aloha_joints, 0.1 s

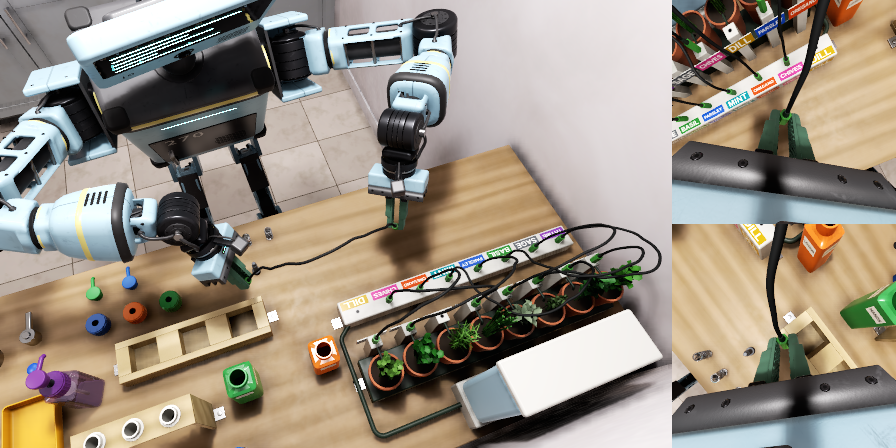R joints 140 28 -104 109 90 -60 21, 516 -27 999, 32 30 -90, 86 -48 15, 13. L joints 149 65 -107 114 91 -72 5, 533 309 1040, 42 -12 -90, -65 -73 -21, 13. Torso joints 388. Base. Camera 879 8 1833, -43 20 -88, 39 92 2
[2.593, 1.129, -1.875, 1.985, 1.594, -1.260, 0.095, 0.12, 2.449, 0.481, -1.819, 1.905, 1.577, -1.044, 0.364, 0.12, 0.388, 0.000, 0.000, 0.000]

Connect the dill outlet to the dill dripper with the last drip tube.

[2.578, 1.134, -1.877, 1.962, 1.550, -1.206, 0.185, 0.00, 2.415, 0.353, -1.821, 1.817, 1.469, -0.979, 0.540, 0.00, 0.388, 0.000, 0.000, 0.000]
